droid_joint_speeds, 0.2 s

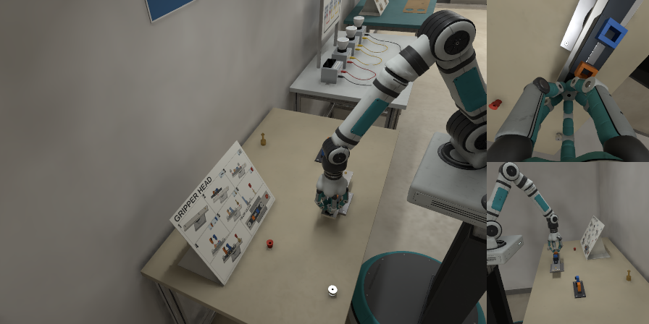R joints -39 24 124 0 32 -121, 390 271 95, 0 -1 -100, -94 34 0, 22, tips 0 -17 146, 13 -11 146, 12 17 147, -11 16 147, -16 -5 146. Torso joints 758. Base. Camera 113 1067 1004, 49 -59 -64, -82 -57 -9

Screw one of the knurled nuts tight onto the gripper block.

[-0.02, 0.01, 0.00, -0.05, 0.00, 0.20, 0.95, 0.000, 0.000, 0.000, 0.000, 0.000, 0.000, -0.005, 0.000, -0.007, 0.000, 0.000, 0.000, 0.000, 0.000, 0.000, 0.000, 0.000, 0.000, 0.00]
